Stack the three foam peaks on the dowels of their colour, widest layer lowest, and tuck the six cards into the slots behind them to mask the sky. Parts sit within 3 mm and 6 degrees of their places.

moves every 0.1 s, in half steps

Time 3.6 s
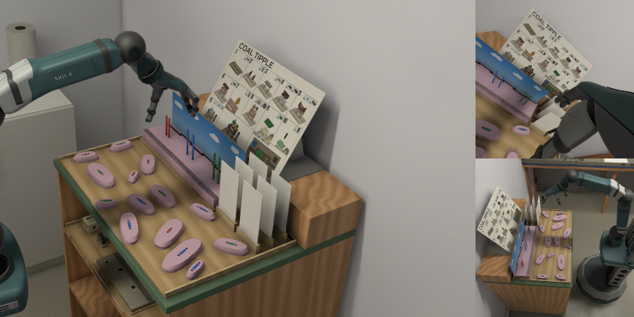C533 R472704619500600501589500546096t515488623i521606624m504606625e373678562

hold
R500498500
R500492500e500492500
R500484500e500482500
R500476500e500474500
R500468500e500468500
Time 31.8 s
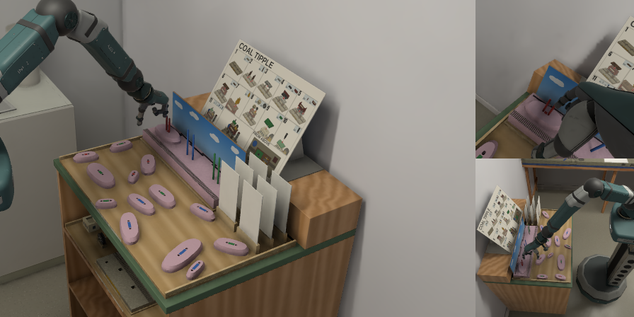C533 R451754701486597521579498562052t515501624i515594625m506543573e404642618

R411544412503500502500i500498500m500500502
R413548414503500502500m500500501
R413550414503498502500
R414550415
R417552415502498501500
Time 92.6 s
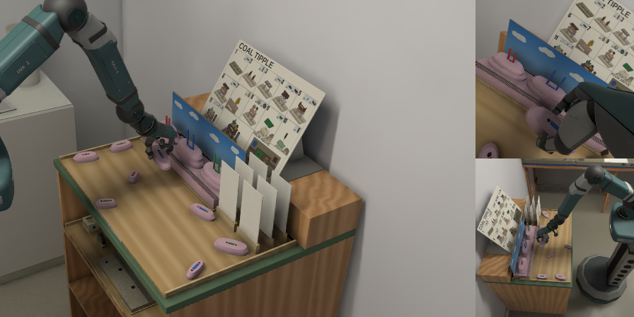C533 R463759664492598516585499552026t516516624i515570626m507545563e412633604

R565442592497490498500i501491498
R568444589497492498500
R566452585497494498500i501490498
R556476567500496497500
R545500543t500510499
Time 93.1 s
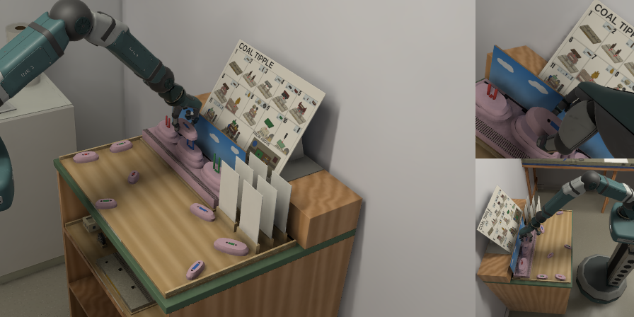C533 R479748684492599513582499557026t515516624i515570626m507545563e414640609

R527508521501500498500t501512498i502489497
R511504506t500510499i501491498
Rt500509499
hold
Ri501492498
hold
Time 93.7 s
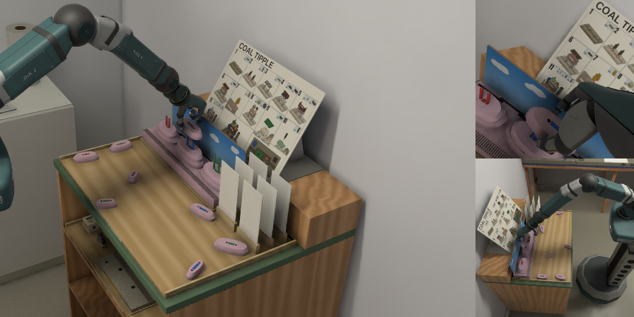C533 R482749686493599513582498557026t515516624i515570625m507545563e416644610

R500500500
hold
hold
R500502500497494498500
R497506500492490497500
R497508500494492498500
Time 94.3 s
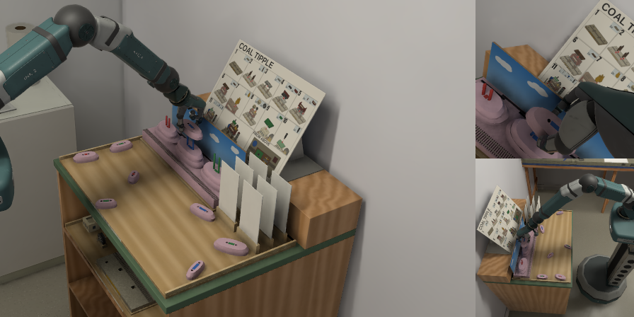C533 R482750686494599510580499560026t515516624i515570625m507545563e416645611

R500510500
R502512501500498497500
R500514500500496497500
hold
R500508500t500511498i502490498
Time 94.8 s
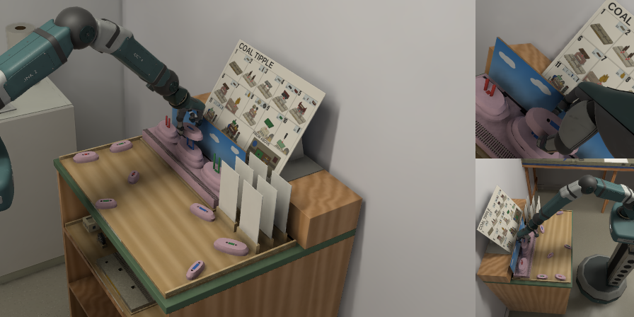C533 R482752686496599509578498562026t515516624i515570625m507545563e416646611

Rt500513498i502488498
Rt500515498i502486497
R500504500t500517497i502484496
R501518498502504504500t500518497i502483496
R501534498503510505500
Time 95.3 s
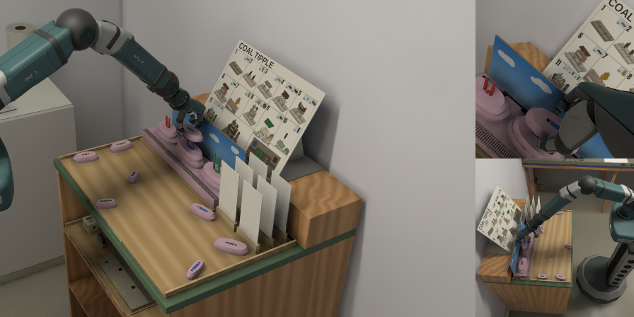C533 R482755686494599510580498561026t515516624i515569625m507545563e416647611

R501544498507512508500
R501546498508512506500
R500542497506510505500
R500534497505508504500
R501528498
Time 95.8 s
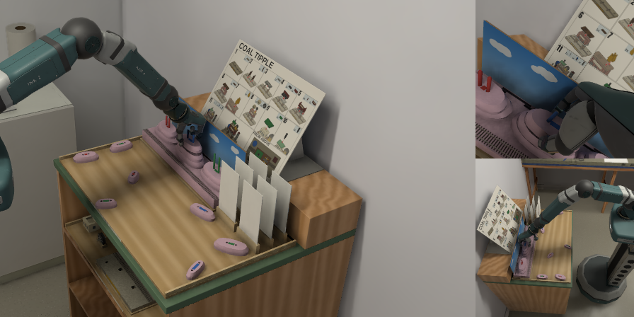C533 R482763686491598516585499553025t513517624i515569625m507545562e418653613

R501522498
hold
hold
R498504499t503514498i502488497
R498494499t501505499i501496499
R498470499t500499500i500501500
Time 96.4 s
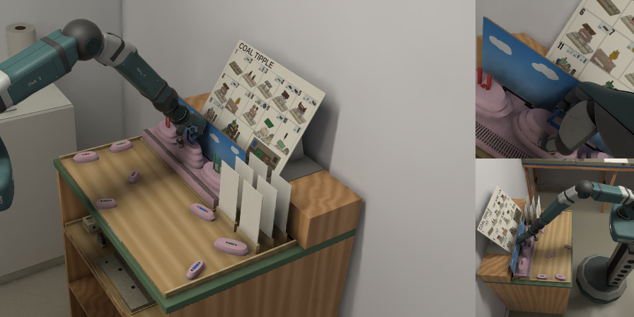C533 R482764686491598516585499553026t513516624i516570626m507545563e419654613

R497442498500500500500t500496500i500503500
R485420496498496499500t500494500i500505500
R468422495494490498500t501493500i500512500m500499505
R434464497488474493500t501497500m500499506
R400512495481460488500m500500506
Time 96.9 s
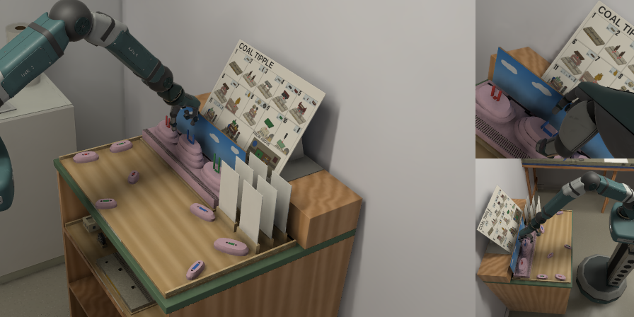C533 R475749685493599511579499561037t514510624i515580626m507544566e413640610

R383534494478450486500t501501500m500500506
R378538493480448484500m500500505
R375538494482446481500m499499505
R375538494483444479500
R375538494487444477500
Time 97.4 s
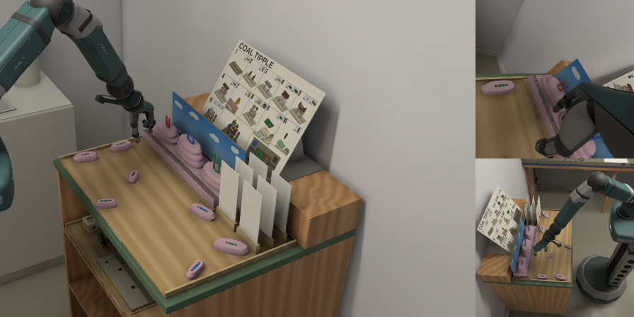C533 R443759682510599493541502591036t515511624i515582625m506543574e401634615

R375538491490444477500
R375538491491444475500
R376538489494444475500
R379540489496446476500
R389540489499452479500
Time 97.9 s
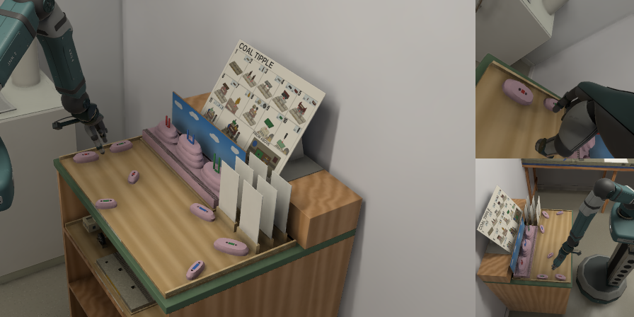C533 R412769680536593499490505599036t515511624i515582625m506543574e388635622

R422542492501466486500
R457540497501482493500
R481528498
hold
R497500500500500500500
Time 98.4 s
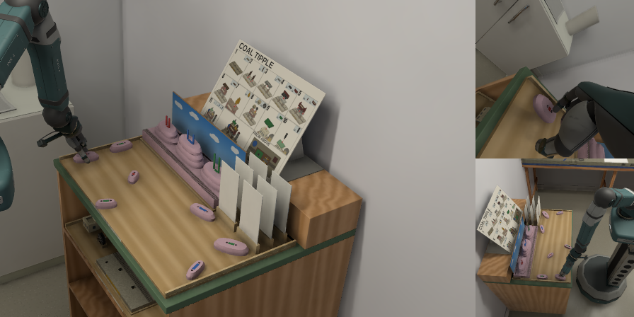C533 R401777679542591505474506596036t515511624i515582625m506543574e383641627

hold
hold
R500508500
R500518500
R500516500
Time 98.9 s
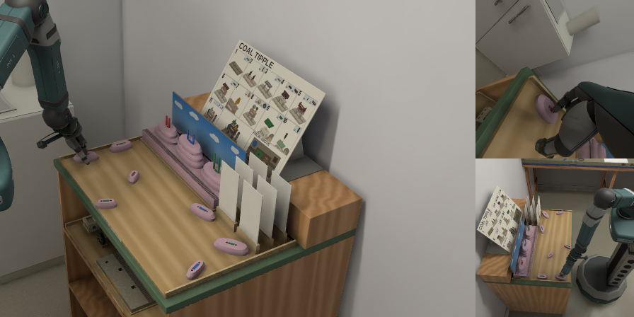C533 R401779679542591505474506596036t515511624i515582625m506543574e384642628

R501508498
R506506487500502500500i500501500
R511506476500504500500
R516504470497504500500
R515502471498504499500i501499500
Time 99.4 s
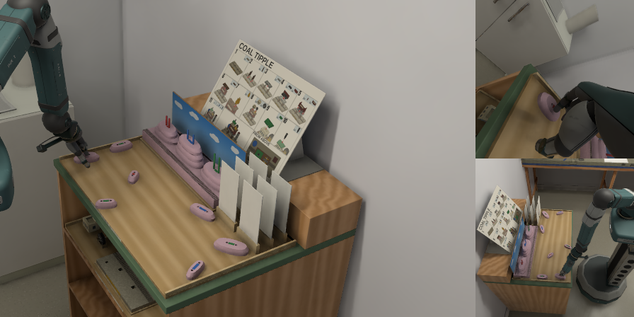C533 R402779675542590505476505597037t515511624i514584625m506543574e385642627

R507494491503496492500
R499486514511486483500i502498500
R494492531519478476500i501499500
R488504534521478476500
R493508522514486486500i499500500
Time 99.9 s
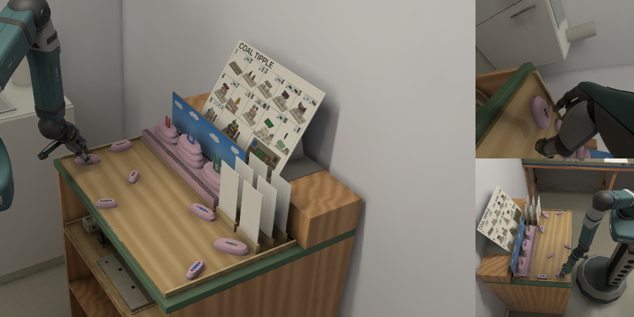C533 R402778679554582522464498593036t515511624i516582625m506543574e384646630

R497504508
hold
R500498500500500500500
R500500500499502502500i500499500
R501500506496508512500t501505500i501495500m500500499
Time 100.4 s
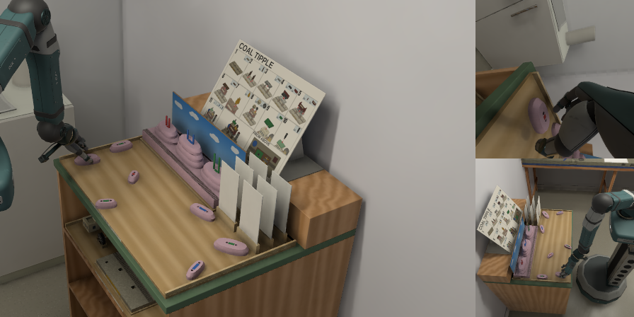C533 R402778681555580524463497593037t515511624i515582625m506543574e383647630

R500498510491518524500t500503500i500497500m501500500
R500496513490528533500t500505500i500495500m500500499
R500496513492532537500t500500501i500501500m500500501
R499498512495532532500
R498500509496526525500t500499500
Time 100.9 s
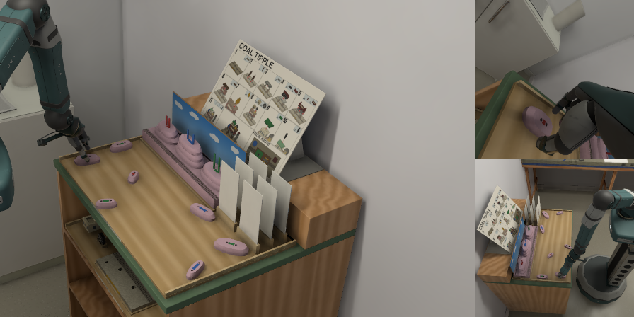C533 R401778683534594507487497599032t515514625i515579625m506543574e384643628

R501498506499516514500
hold
hold
hold
R498518499
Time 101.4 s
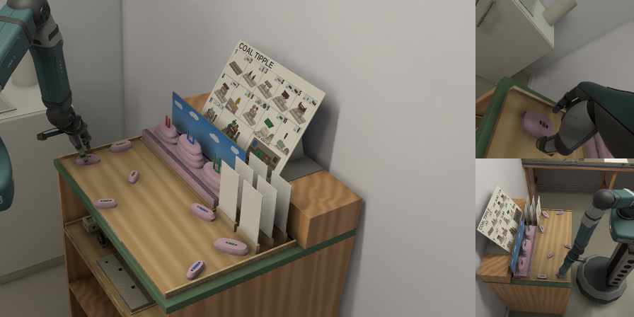C533 R401778684528596505494497600032t515514624i515580625m506543575e384643628

R498532499497500500500
R500532500
R500520500500500500500
R498510499
hold
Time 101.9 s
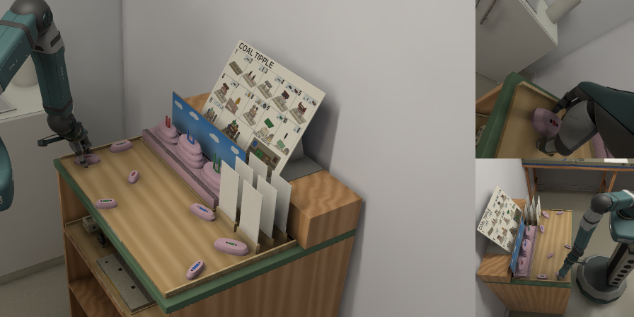C533 R401784683528596504494498600032t515514624i515580625m506543575e385648631

hold
hold
Rt501505500i500495500
hold
hold
Rt501505500i500496500
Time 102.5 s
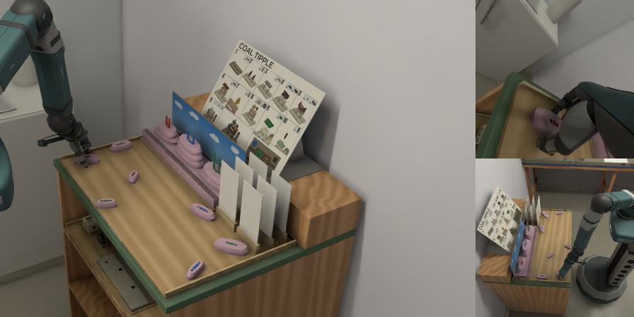C533 R401784683528596503494498600029t515516624i515575625m506543575e385648631

Ri500496500
Rt501500500i500496500
Ri499496500
Ri499496500
Ri500496500
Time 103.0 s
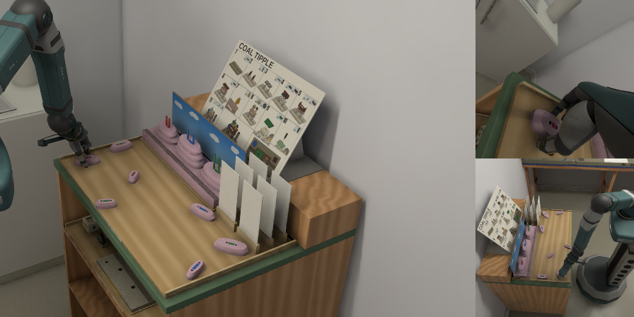C533 R401784683528596504494498600027t515515624i515570625m506543575e385648630

Rt500501500i500495500
Ri500499500
Rt500506500i500496499m500500499
Rt501510499i501493498m500500497
Rt501512499i501490498
Rt501512499m500500497
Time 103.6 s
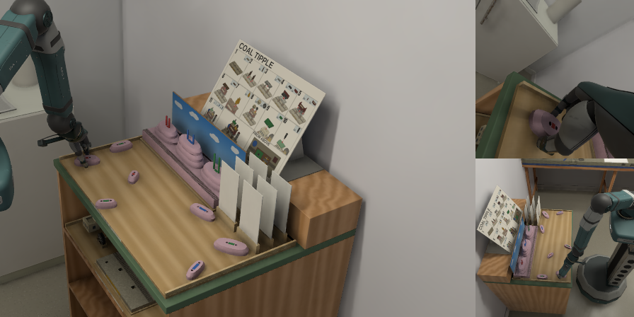C533 R401784683528596503494498600025t515516624i515567625m506543572e385648631

Rt501512499i501491498m500500497
Rt501513499m500500497
Ri501491498m500500497
R500502503502508507500m500500497
R503502502502526520500
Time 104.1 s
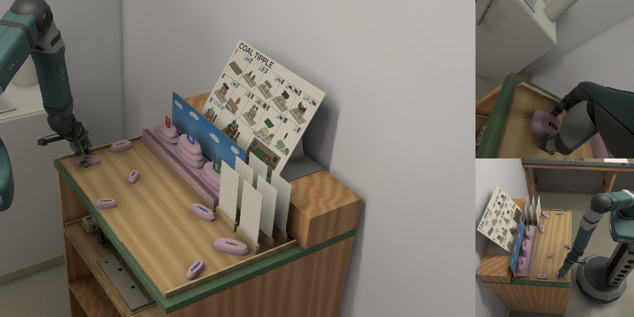C533 R401784683524597503499498600025t513516624i515567625m506543567e385648630

R506502502504540531500t502513498m500500497
R506502502506546535500
R504502501507550536500t506513499m500500497
R504502498512552537500
R505504497516550535500
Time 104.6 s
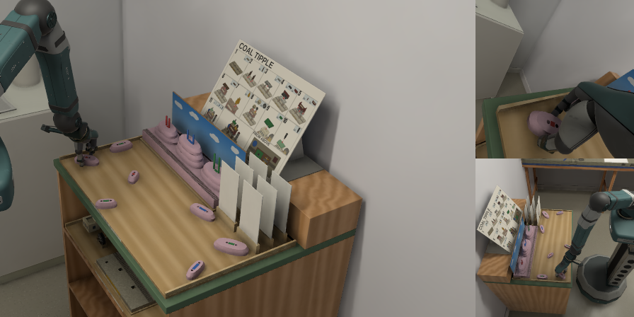C533 R401784684493600506542498591023t515518625i515568625m506543564e387648630

R505504494520550533500i502489497m500501499
R505504494522548533500
R503506492525548533500
R503508492529544531500
R503508492532538528500
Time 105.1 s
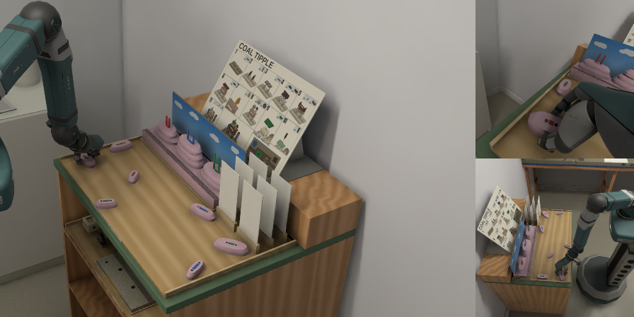C533 R401784683473590535576498565023t516518625i515568625m506544563e390651630

R502508494525528520500
hold
Rt500511498i501490498m500501500
R503504500
hold
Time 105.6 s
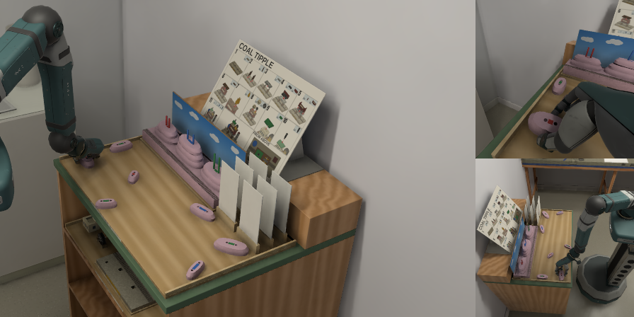C533 R401784683471585544582498558023t516518625i515568625m506545563e391654631

R503488500t500516497i502484496
R504462501t501518496i503482495
R527444511501502498500t501516497i503484496
R559442529497506498500t500510499i501490498
R587448545494508495500t500508499i501492498
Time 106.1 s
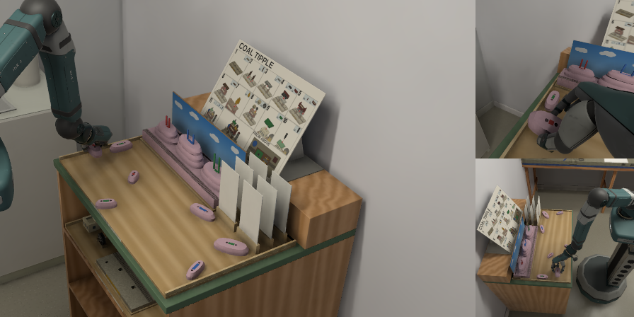C533 R410773687474586544583498555023t516518625i515568625m506545563e392646627

R602452552492506494500
R606452553492506494500
R606450553494506495500i501491498
R607450551494504495500t500511498i501489497
R607452551492504494500t500513498i501487497
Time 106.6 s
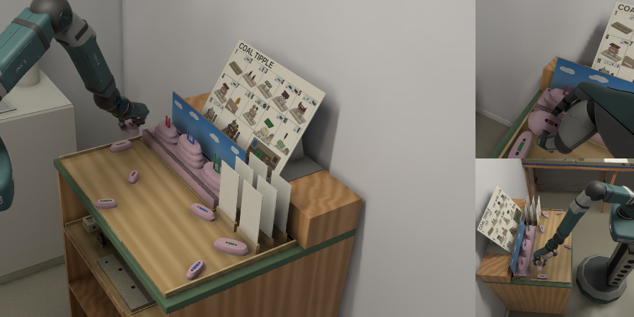C533 R438760702480590538586497551024t516518624i515568625m506545563e399642621

R609454552492502494500t501515497i502485496
R608456554494502495500t501517497i503484496
R594472546495502496500t501519496i503482495
R571494536497502498500
R545508523
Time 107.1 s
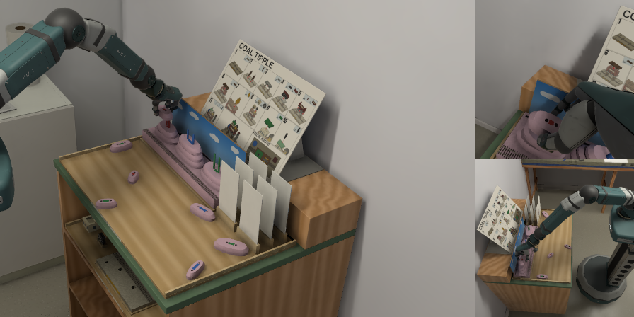C533 R461753714483593533587498550023t516518624i516567625m506545563e407651621

R520506510
Rt500513498i501488497m500500499
R501500498501500498500t500508499i501492498
hold
hold
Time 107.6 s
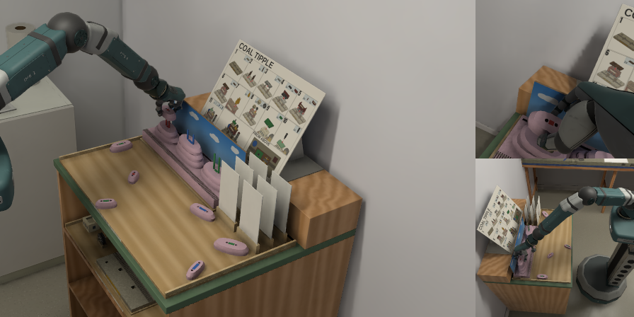C533 R463754715484593534587497550024t516518624i515568625m506545562e408654622

hold
hold
R501502498497500500500
R502506497496500502500
R502506497496500502500
R501506498
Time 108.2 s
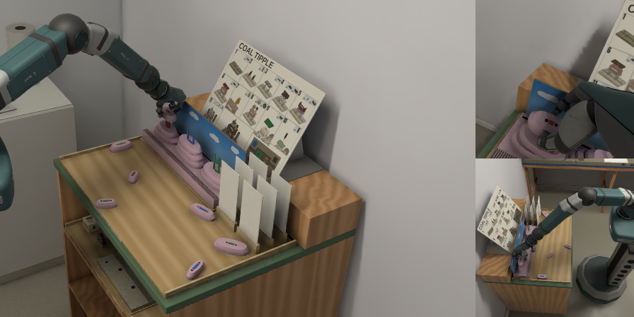C533 R463755714483593532587499550024t516518625i515568625m506545562e408655622

R500508500
R500510500
R500512500498498499500
R500514500497496498500
Rt500510498i501491498m500500501
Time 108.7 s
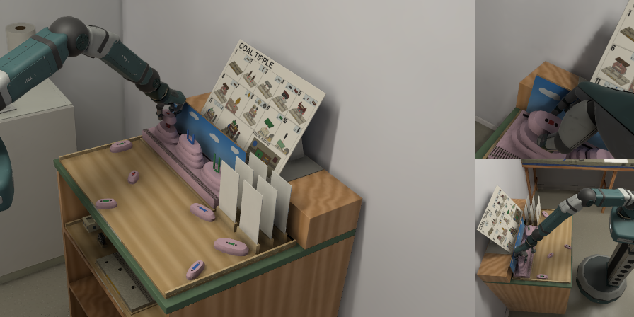C533 R463758714483594530586499551024t516518624i516568625m506545562e409657623

Rt500512498i501489498
Rt500514498i501487497
Rt500515497i501486496
R500506500t500517497i502483495
R498518499503500500500
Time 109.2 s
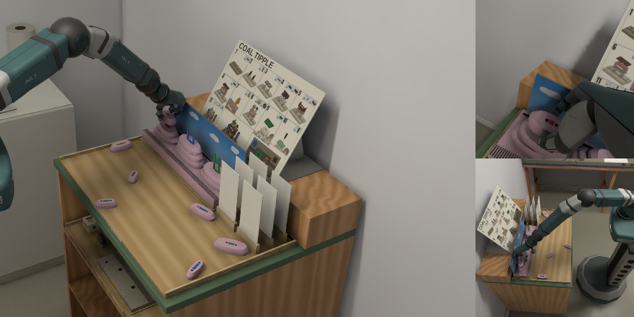C533 R463758714483594530586498552023t516518624i515567625m506545563e409657623

R500530497503502500500
R500532497
R500528500
R498524499
R500518497
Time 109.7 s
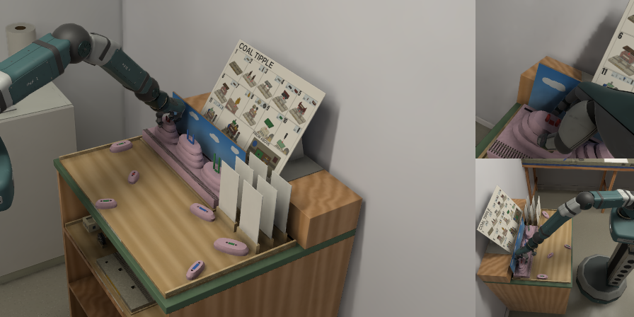C533 R463765714484593532586498551023t516518624i515567625m506545563e410661624

hold
R500508500500500500500
R500508500
hold
Rt499513498i502488497
R500502497t500504499i501496499
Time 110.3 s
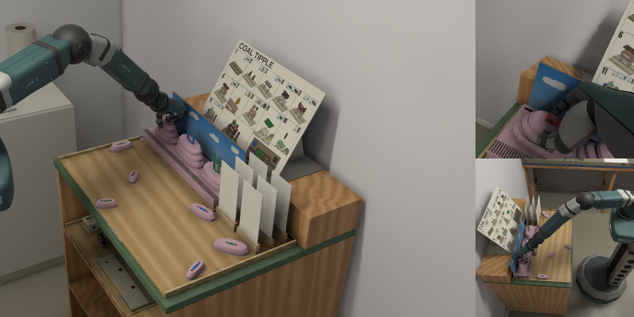C533 R463765714484593532586497551023t516518624i515568625m506545563e410662624

R500494497t500499500i500501500
R498470499t500496500i500503500
R495446493502502501500t500495500i500504500
R487440474509510505500t500495500i500510500m500499505
R479454453517520508500t499499500i500508500m500500506
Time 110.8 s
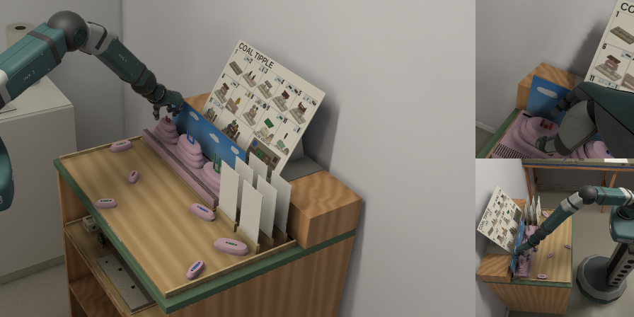C533 R461755711484591537589497546032t516513624i515575625m506544565e408653621

R470492425520524510500m500500506
R461528404521522509500m500500506
R456548397519520508500t500501500m500499505
R456552397518518506500m500499504
R456554397518518506500
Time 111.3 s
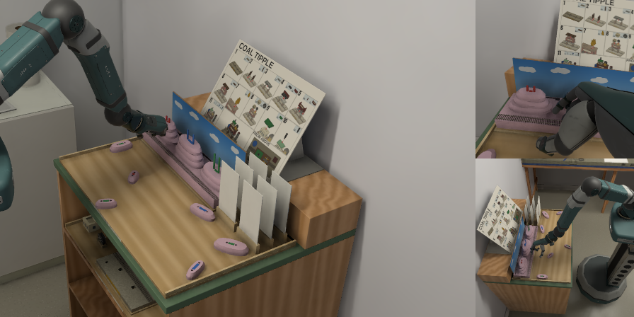C533 R450763685487582556596497528032t515514624i515579625m506544573e408643616

R456554397516516505500
R457552400515516504500
R460552408515514504500
R472550435510510503500
R484544465506506502500
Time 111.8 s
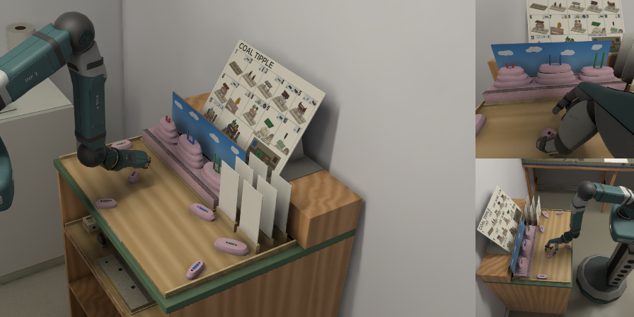C533 R441776664492573567599497515032t515514624i515579625m506544574e413651617

R494526485
R498508496
hold
hold
R500500500
hold
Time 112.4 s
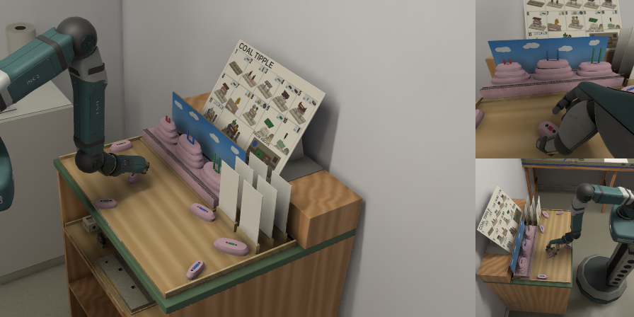C533 R440778662492573568599498514032t515514624i515579625m506544574e414655617

R500510500t500505500i500495500
R502526501
R502532501t500505500i500495500
R502528501t500504500i500495500
R500516500t500504500i500495500
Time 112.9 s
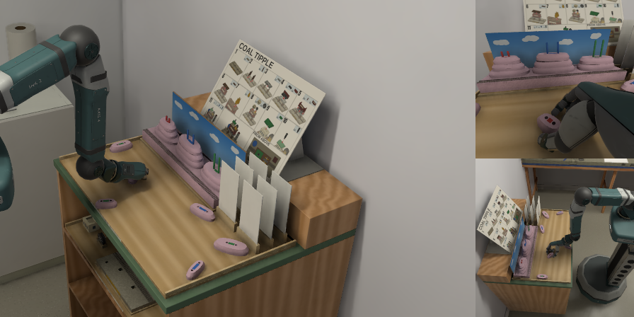C533 R441784663492573568599498514023t516520624i515572625m506544574e415660619

Rt500504500i500495500
Rt499504500i500495500
R503502500498500499500t499504500i500495500
Rt499505500i500495500
Ri500495500
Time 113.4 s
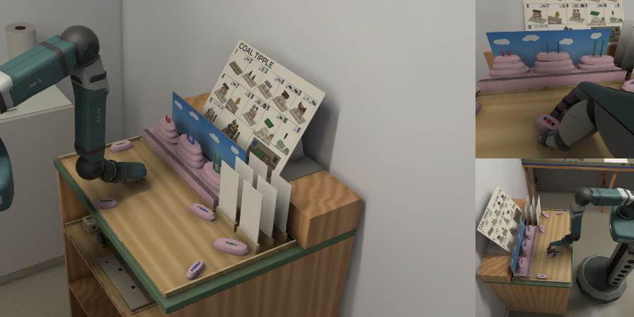C533 R440784663492573567599498515018t517522625i515567626m506544574e415660619

R502502501491494498500i501497499
R505500504477486494500t499509498i501493498m500500498
R505500507465476490500t499512497i502490497m500500497
R503498505459468488500
R503498505458464485500t496513497i501490497m500500497
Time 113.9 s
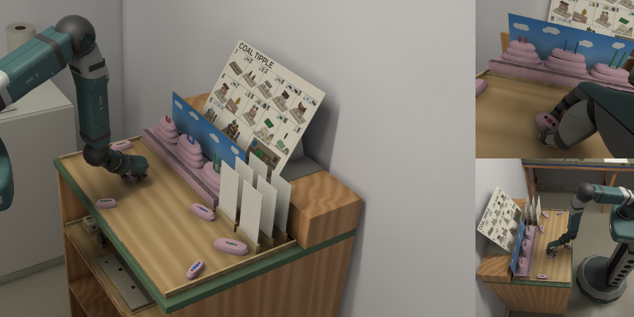C533 R440784663487589544594497534016t519524624i516566625m506544571e414654618

R503498505462460483500m500500497
R501500506464458482500m500500497
R498500506468456480500m500500497
R498500503472458481500
R498502503475460480500t496510498m500500497
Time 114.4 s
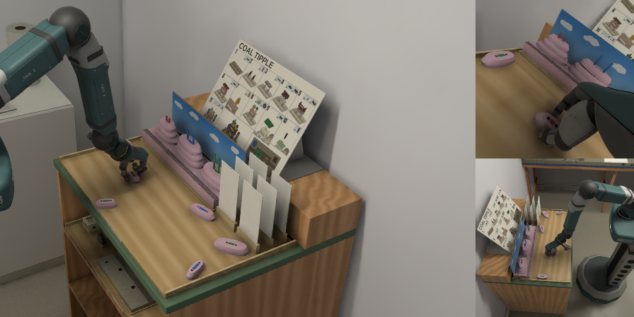C533 R441784664492599514576497565014t517525624i515565625m506544567e411648617

R499502502484470485500
R499502502493486492500i502489497m500500497
hold
hold
R502474501t500512498i502487497m500501499
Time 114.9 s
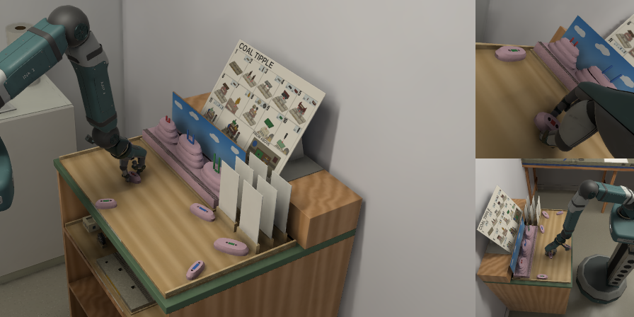C533 R441784664498600505567497575015t516525624i516565625m506544564e410648617

R504446508t500517496i502483495
R516434541503502502500t501512497i501489497
R528438578505506507500t501504499i500497500
R538442601507508508500t501501500i500499501
R533454587505506507500t500495503i499506504m500499511
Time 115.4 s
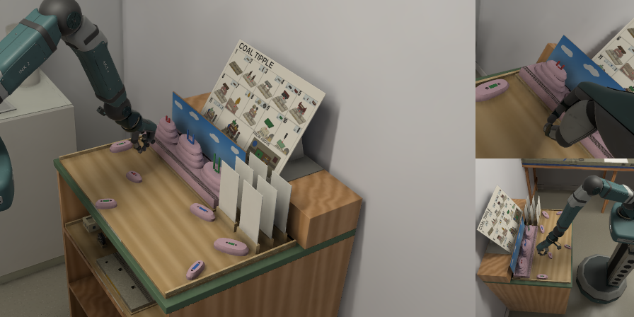C533 R447767681494599509570498572000t516538622i517552623m507545563e406640616

R517476544t499497503i499504503
Rt499499502i499502502
Rt499503501i500496501
R500500500500500500500t500505500i501495500
R498502493t500492500i499506500
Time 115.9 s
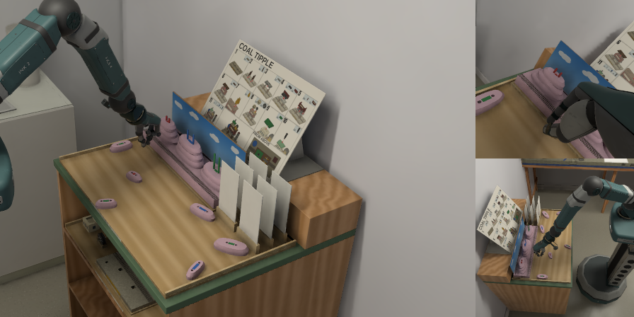C533 R448766684493599510570498571000t515538624i517553626m507544574e406641616

R489512471497498498500t500479500i498525500
R482522445497494495500i498524500
R473534421495492491500
R470542415493492492500i500505499
R477544436495494493500
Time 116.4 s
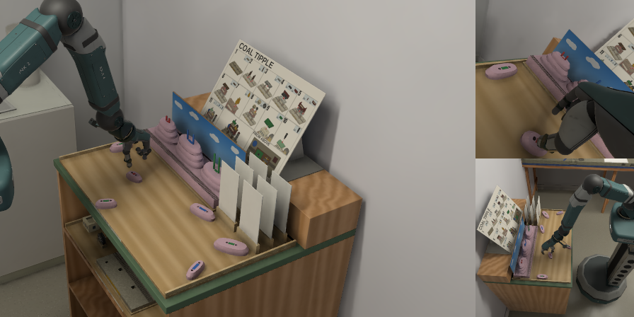C533 R443773668498600506566497575029t515517624i515577626m507544574e407640614

R487538462
R495522483
hold
hold
R502516501t500504500i500497500
